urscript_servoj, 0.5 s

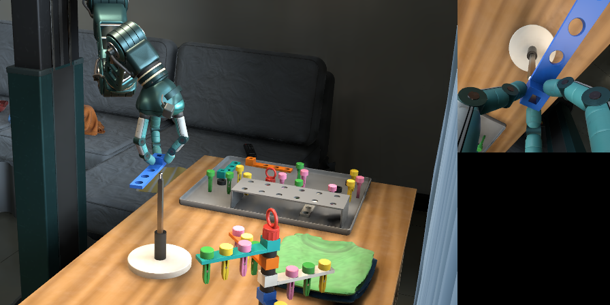R joints 58 58 68 36 -101 133, 440 -453 253, 1 0 -100, -100 -8 -1, 24, tips 0 -18 152, 19 11 152, -19 11 152. Torso joints 616. Base. Camera 965 -1640 702, -28 90 -32, 95 31 5
servoj([1.0080, 1.0092, 1.1853, 0.6213, -1.7700, 2.3150])
rq_move(213)
set_thumb([0.000, -0.018, 0.152])
set_index([0.019, 0.011, 0.152])
set_middle([-0.019, 0.011, 0.152])
set_torso([0.616])
set_base([0.000, 0.000, 0.0000])

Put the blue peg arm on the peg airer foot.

servoj([1.0006, 0.9913, 1.1524, 0.6093, -1.7212, 2.2961])
rq_move(238)
set_thumb([0.000, -0.014, 0.150])
set_index([0.006, 0.008, 0.146])
set_middle([-0.006, 0.007, 0.147])
set_base([0.000, 0.000, 0.0005])
